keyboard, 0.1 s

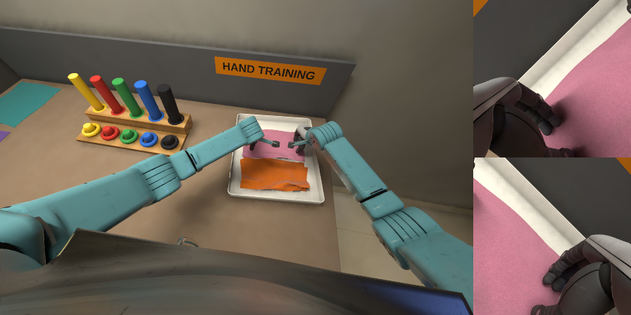R 246 592 433, 0 100 1, 9 -1 100, 29, tips 15 26 124, 21 69 125, 4 71 125. L 63 592 449, 0 100 1, -9 1 -100, 30, tips 15 -25 124, 21 -70 126, 3 -70 125. Base. Head 9 57. Camera 1412, 0 84 54, 100 0 0

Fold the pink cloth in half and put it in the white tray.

R> x11 thumb 0 3 -1 index 0 -2 -1 middle 0 -1 0 L> s1 x1
